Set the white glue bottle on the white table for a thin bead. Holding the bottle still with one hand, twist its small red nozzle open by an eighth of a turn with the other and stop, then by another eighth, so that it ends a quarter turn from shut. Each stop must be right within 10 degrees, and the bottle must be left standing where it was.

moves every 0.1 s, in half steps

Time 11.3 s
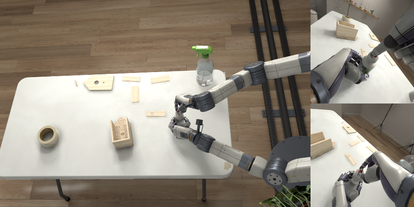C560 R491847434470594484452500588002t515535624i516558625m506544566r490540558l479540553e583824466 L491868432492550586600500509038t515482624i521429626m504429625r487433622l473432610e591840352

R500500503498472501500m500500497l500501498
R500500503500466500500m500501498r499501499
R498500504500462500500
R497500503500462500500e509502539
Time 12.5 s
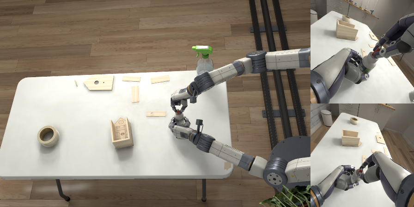C560 R491847434490594468405501532002t516535624i516558625m506545563r490543556l478542551e588826483 L491868432492550586600500509038t516482624i521428626m504429625r487433622l473432610e591840352

R497500500498488501500
R498500501
hold
hold
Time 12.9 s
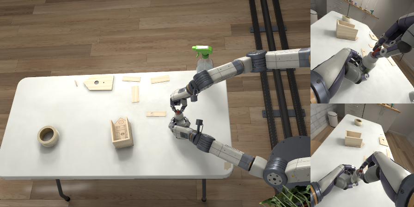C560 R491847434491594467404500527002t516535624i516558625m506545563r490543556l478542551e588825483 L491868432492550586600500509038t516482624i521428626m504428625r487433622l473432610e591840352

Lt499489498i499507498m500505499r501502499
hold
hold
hold
Lr500501500
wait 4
R500500500500490500500
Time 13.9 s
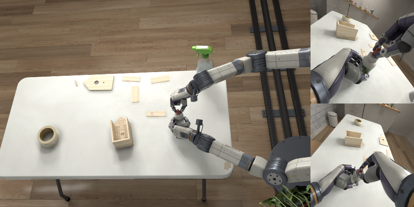C560 R491847434491594467404500527002t516534624i516558625m506545563r490543556l478542551e588825483 L491868432492550586600500509038t516482624i521428625m504429625r488433621l473432610e591840352

R500500500500482500500
R497500503500472500500
R496500501500466500500
R497500500500464500500
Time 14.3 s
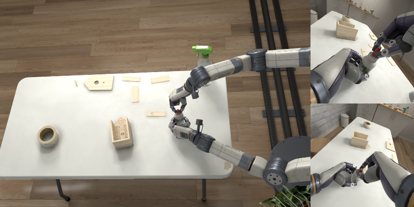C560 R490847434497594466400500510002t516534624i516558625m506545563r490543556l478542551e588824484 L491868432492550586600500509038t516482624i521428625m504429625r488433621l473432610e591840352

R497500500500464500500
R497500500500464500500
R497500500500462500500
R497500500500462500500
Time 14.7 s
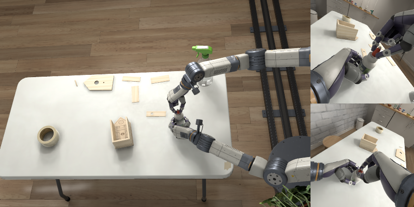C560 R490847434507594466402501480002t516534624i516558625m506545563r490543556l478542551e586821483 L491868432492550586600500509038t516482624i521428625m504429625r488433621l473432610e591840352

R497500500500462500500
R496502498500464500500
R496500498500464500500t499514495m500500499
R497500500500470500500 Lt498489499
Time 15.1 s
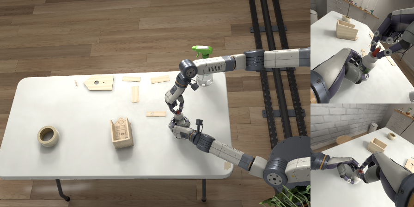C560 R490847434515594469409501459002t516534624i516558625m506545563r490543556l478542551e583816478 L491868432492550586600500509038t516482624i521428625m504429625r488433621l473432610e591840352

R497500500500478503500
R500500500
R500500500500496500500
hold
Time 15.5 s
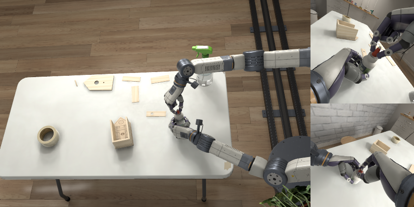C560 R490847434518594470414500450002t516535624i516558625m506545562r490543556l478542551e581813476 L491867432492550586600500509038t516482625i521428625m504429625r488433621l473432610e591840352

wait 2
Rt500507498i501494498 Lt499494499i500503499m500502499
Rt501500500i500499500 Lt500500499i500501500m500501500r500500501
Rt500498500i500502500 Lt500502500i500498500m500498500r500498500l500498500
Rt500496500i500504500 Lt500504500i500496500m500496500r500495500l500495500
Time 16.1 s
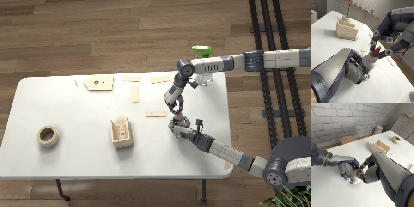C560 R490846434518594470414500450005t516533625i516559625m506545562r490543556l478542551e581813476 L491868432492550586600500509041t516484624i521427625m504428625r488433622l473432610e591840352

Ri500504500 Lt500508500i500490500m500490500r500484499l500484500
Lt499506500m500490500r500486500l501487500
Rt500499500 Lt499503500i500495500m500494500l500491499
Ll500496499
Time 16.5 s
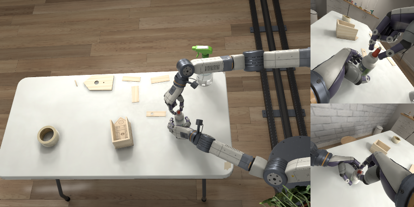C560 R490847434518594470414500450009t516530624i516563625m506545562r490543556l478542551e581813476 L491868432492550586600500509057t515490624i521418625m504418625r488418621l473418610e591840352

R500496500t499489500i499511500m500500502r500499502l500500502 L500498497t500509500i500490500m500490500r500489500l499489498
R500488500t499480500i499520500m500499507r500498506l501498505 L501494492t500513500i500485500m500486500r500486500l500486497
R503470500501502502500i499518500m500499506r500499504l501496505 L502488480m500488500r500488500
R508452501501506504500m500500506r500497504l501498505e508498532 L502480467
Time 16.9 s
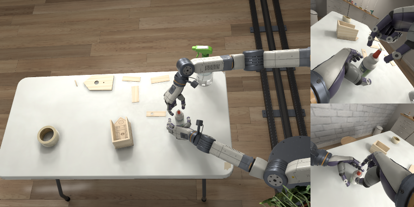C560 R490844434517594470413500450034t515513625i515581625m506544568r490541561l479540555e581812476 L491866430492550586600500509081t515501625i521404625m504405626r488405622l472403606e591841350

R517436502503514510500m500500506r500498504l500500503 L503472456
R527428501503522516500i500501500l500500503 L506464451
R534428498502526519500 L506460448
R539438497504528520500r500500502 L506456448
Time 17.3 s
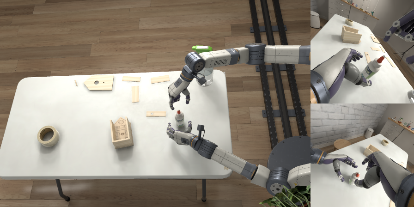C560 R494830434504596471408492462039t515509624i515584625m506544574r490539564l478539559e585815488 L492860421492550586600500509084t515503624i521403625m504404626r488403622l473403606e592843341

R536450496504526520500r500501501 L503456451
R534460498502524519500r500501501 L503460456
R526472500501520514500 L504468468
R517482499500514510500 L503478479
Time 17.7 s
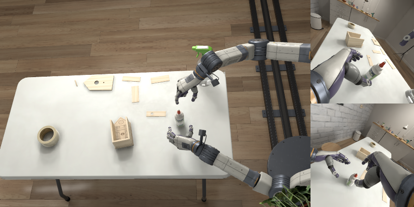C560 R500822434487596474405481477039t515509624i515584625m506544574r490540566l478539559e590818495 L492852413492550586600500509084t515503624i521403625m504404626r488403622l473403606e593842334

R509492498501506504500 L501488489
R503498500501502502500
hold
hold
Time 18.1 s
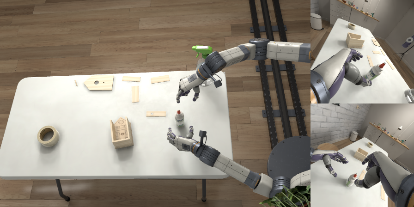C560 R502820434483595475404478481039t515509624i515584625m506544574r490540566l478539559e591819496 L493850410492550586600500509084t515503624i521403625m504404626r488403622l473403606e593842333

L500500500
hold
hold
hold
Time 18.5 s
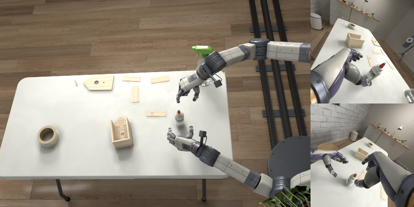C560 R502820434483595475404478481039t515509624i515584625m506544574r490540566l478539559e591819496 L493850410492550586600500509084t515503624i521403625m504404626r488403622l473403606e593842333

hold
hold
hold
hold
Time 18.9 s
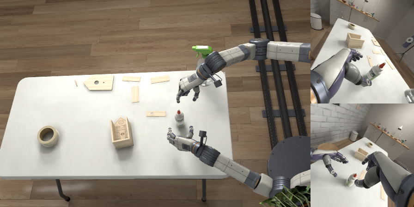C560 R502820434483595475404478481039t515509624i515584625m506544574r490540566l478539559e591819496 L493850410492550586600500509084t515503624i521403625m504404626r488403622l473403606e593842333

done
